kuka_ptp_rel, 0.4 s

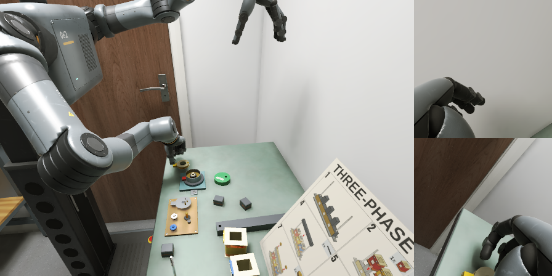R joints 35 44 -85 115 30 -38 13, 354 34 36, 1 0 -100, 23 97 0, 15, tips 17 24 108, 26 68 109, 6 44 74, -13 40 67. L joints 95 21 -50 62 -127 92 -128, 631 -108 485, 0 -1 -100, -100 0 0, 96, tips 17 13 122, 29 -106 123, 6 -107 125, -18 -107 121. Torso joints 771. Camera 450 -728 550, 4 87 -49, 100 -8 -6

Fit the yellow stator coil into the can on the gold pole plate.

R: PTP_REL {A1 0.24, A2 -1.06, A3 -0.85, A4 -1.51, A5 0.42, A6 0.77, A7 -1.31}
R: GRIP(15.0)
L: PTP_REL {A1 -0.08, A2 0.13, A3 0.03, A4 0.14, A5 0.03, A6 0.00, A7 0.00}
